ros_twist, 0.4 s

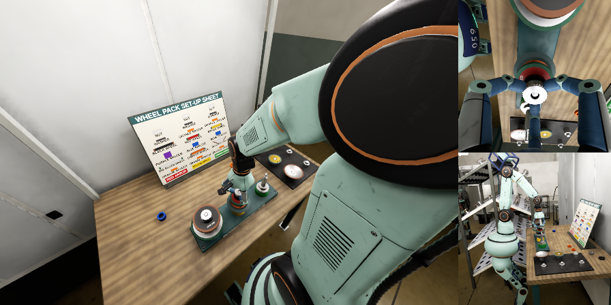R 275 -64 998, 1 0 -100, 92 -38 1, 32, tips 0 -24 132, 21 11 132, -21 12 132. Base. Head -36 44. Camera 38 161 1536, 58 -43 -69, -59 -80 0

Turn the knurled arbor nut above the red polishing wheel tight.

twist: {linear: {x: -0.002, y: -0.001, z: -0.003}, angular: {x: 0.02, y: 0.01, z: -2.08}}
gripper: {position: 0.017}
thumb: {thumb_x: 0.000, thumb_y: 0.000, thumb_z: 0.000}
index: {index_x: 0.000, index_y: 0.000, index_z: 0.000}
middle: {middle_x: 0.000, middle_y: 0.000, middle_z: 0.000}
cmd_vel: {linear: {x: 0.000, y: 0.000}, angular: {z: 0.000}}
head: {pan: 0.00, tilt: 0.00}
